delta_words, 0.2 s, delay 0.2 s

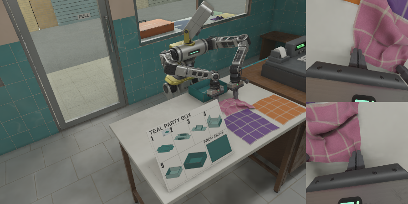R 352 876 1282, 9 99 -14, -86 0 -51, 2. L 504 874 1341, 8 99 -15, -86 -1 -51, 2. Base. Camera 1732, -6 54 84, 99 10 0

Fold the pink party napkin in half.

R right 4 up 39 near 7 tipright 3 close 1 L right 3 up 32 near 3 tipnear 2 tipleft 1 open 1 B500500500
